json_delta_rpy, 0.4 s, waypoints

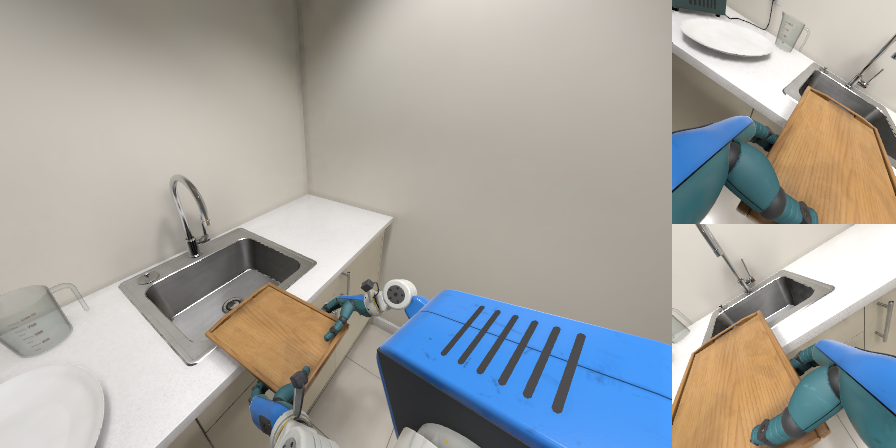R 426 -340 956, 18 86 -47, 86 -37 -35, 77, tips 18 3 126, 19 96 125, 4 93 125. L 395 -191 955, 51 -72 -47, -64 -69 35, 83, tips 16 3 124, 20 -96 125, 4 -93 125. Base. Head -46 29. Camera 116 -66 1494, 61 -63 -48, -72 -70 0

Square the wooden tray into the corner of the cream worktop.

{"right": {"position": {"x": -0.5, "y": -0.6, "z": -0.2}, "rotation": {"roll": -0.2, "pitch": -0.5, "yaw": 0.3}, "grip": 0.85, "thumb": {"thumb_x": -2.1, "thumb_y": -3.7, "thumb_z": -1.0}, "index": {"index_x": 2.1, "index_y": -0.6, "index_z": 0.2}, "middle": {"middle_x": 0.0, "middle_y": 2.4, "middle_z": 0.0}}, "left": {"position": {"x": -0.5, "y": -3.5, "z": 1.0}, "rotation": {"roll": 0.3, "pitch": -0.4, "yaw": -0.4}, "grip": 0.84, "thumb": {"thumb_x": -0.8, "thumb_y": -0.5, "thumb_z": 0.4}, "index": {"index_x": 1.6, "index_y": 3.4, "index_z": 0.3}, "middle": {"middle_x": 0.0, "middle_y": 0.3, "middle_z": 0.0}}, "base": {"forward": 37.9, "left": -113.3, "turn_left": 0.1}}
